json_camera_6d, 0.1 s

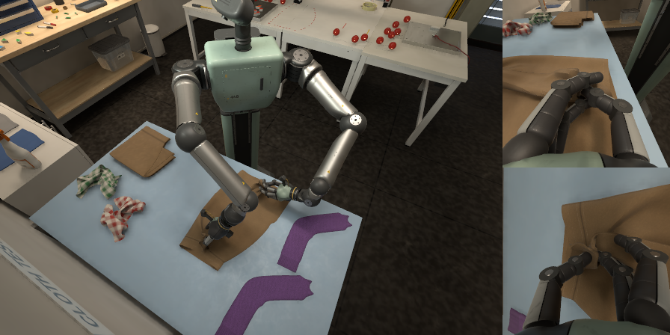R -186 297 995, -55 57 61, 32 -53 79, 0, tips 0 0 139, 23 49 147, 0 13 150, -23 49 147. L 60 88 1120, -82 -16 55, 52 -60 61, 0, tips 0 0 140, 23 14 139, 0 -13 150, -23 12 140. Base. Camera 1824, 0 -60 -80
{"right": {"position": [-0.186, 0.297, 0.995], "rotation": [-0.774, -0.624, -0.109, 0.317, -0.530, 0.787], "gripper": 0.000, "thumb": [0.000, 0.000, 0.139], "index": [0.023, 0.049, 0.147], "middle": [0.000, 0.013, 0.150], "ring": [-0.023, 0.049, 0.147]}, "left": {"position": [0.060, 0.088, 1.120], "rotation": [-0.227, -0.786, -0.575, 0.524, -0.596, 0.609], "gripper": 0.000, "thumb": [0.000, 0.000, 0.140], "index": [0.023, 0.014, 0.139], "middle": [0.000, -0.013, 0.150], "ring": [-0.023, 0.012, 0.140]}, "base": [0.000, 0.000, 0.000]}

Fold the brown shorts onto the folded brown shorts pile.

{"right": {"position": [-0.183, 0.299, 0.994], "rotation": [-0.774, -0.624, -0.109, 0.316, -0.530, 0.787], "gripper": 0.000, "thumb": [0.000, 0.015, 0.128], "index": [0.023, 0.050, 0.147], "middle": [0.000, -0.013, 0.138], "ring": [-0.023, 0.050, 0.147]}, "left": {"position": [0.064, 0.089, 1.119], "rotation": [-0.200, -0.782, -0.591, 0.520, -0.596, 0.612], "gripper": 0.000, "thumb": [0.000, -0.014, 0.130], "index": [0.023, 0.014, 0.139], "middle": [0.000, 0.014, 0.138], "ring": [-0.023, 0.011, 0.139]}, "base": [0.000, 0.000, 0.000]}
